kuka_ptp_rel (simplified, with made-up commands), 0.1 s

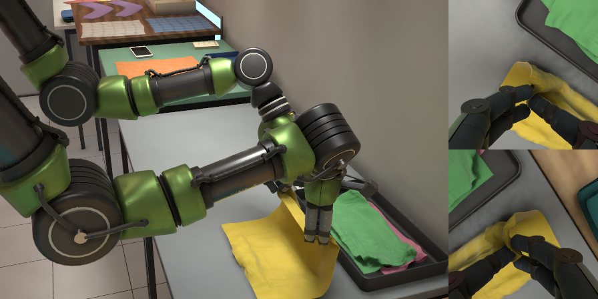R joints -4 19 84 33 -80 125, 620 -125 100, 0 0 -100, -50 -87 0, 0, tips 0 -17 144, 12 -4 145, -12 -5 144. L joints -11 21 81 30 -75 130, 621 61 99, 0 0 -100, 50 -87 0, 0, tips 0 15 144, 12 2 145, -12 1 145. Torso joints 683. Base. Camera 271 -760 634, 25 85 -46, 96 -28 0

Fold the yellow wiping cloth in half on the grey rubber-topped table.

R: PTP_REL {A1 0.00, A2 -1.13, A3 0.87, A4 0.03, A5 0.22, A6 -0.14}
L: PTP_REL {A1 -0.11, A2 -1.09, A3 0.85, A4 -0.02, A5 0.25, A6 -0.02}
